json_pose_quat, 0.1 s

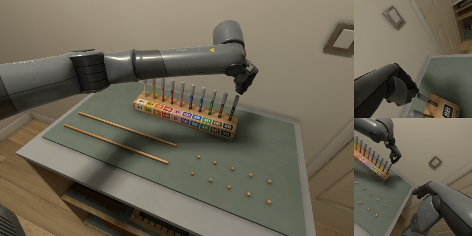R 566 -279 332, 0 1 -100, 92 38 0, 96, tips 17 -13 122, 29 106 123, 6 107 125, -18 107 121. L 764 47 200, 5 3 -100, -96 26 -4, 0, tips 15 -48 120, 24 -51 124, 6 -51 124, -14 -43 56. Base. Camera 209 -131 562, 56 46 -69, 66 -75 4
{"right": {"position": [0.566, -0.279, 0.332], "rotation": [0.001, -0.556, -0.831, -0.003], "gripper": 0.096, "thumb": [0.017, -0.013, 0.122], "index": [0.029, 0.106, 0.123], "middle": [0.006, 0.107, 0.125], "ring": [-0.018, 0.107, 0.121]}, "left": {"position": [0.764, 0.047, 0.200], "rotation": [0.029, -0.608, 0.794, -0.002], "gripper": 0.000, "thumb": [0.015, -0.048, 0.120], "index": [0.024, -0.051, 0.124], "middle": [0.006, -0.051, 0.124], "ring": [-0.014, -0.043, 0.056]}, "base": [0.000, 0.000, 0.000]}

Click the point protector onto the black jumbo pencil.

{"right": {"position": [0.565, -0.279, 0.332]}, "left": {"position": [0.764, 0.047, 0.203], "thumb": [0.020, -0.069, 0.108], "index": [0.023, -0.038, 0.118], "middle": [0.006, -0.039, 0.116], "ring": [-0.014, -0.042, 0.057]}}
